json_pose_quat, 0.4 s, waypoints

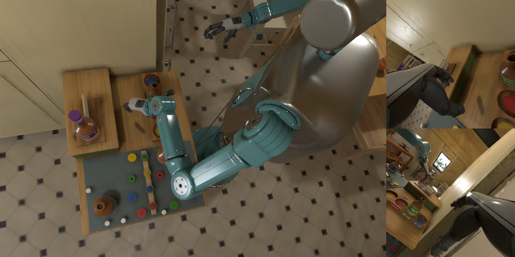R 354 -201 312, 33 34 -88, 62 63 48, 96, tips 15 -12 123, 21 106 124, 4 106 125. L 439 265 225, 0 1 -100, -97 -24 -1, 62, tips 15 -8 124, 24 -85 126, 7 -85 125. Base. Camera 165 535 1194, 4 -33 -94, -83 -54 15
{"right": {"position": [0.354, -0.201, 0.312], "rotation": [0.092, 0.368, 0.897, 0.229], "gripper": 0.096, "thumb": [0.015, -0.012, 0.123], "index": [0.021, 0.106, 0.124], "middle": [0.004, 0.106, 0.125]}, "left": {"position": [0.439, 0.265, 0.225], "rotation": [0.006, -0.789, 0.615, 0.002], "gripper": 0.062, "thumb": [0.015, -0.008, 0.124], "index": [0.024, -0.085, 0.126], "middle": [0.007, -0.085, 0.125]}, "base": [0.000, 0.000, 0.000]}

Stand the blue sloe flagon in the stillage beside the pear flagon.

{"right": {"position": [0.354, -0.201, 0.311]}, "left": {"position": [0.403, 0.405, 0.231], "rotation": [0.005, -0.906, 0.423, 0.004], "thumb": [0.015, -0.009, 0.124], "middle": [0.007, -0.086, 0.125]}}
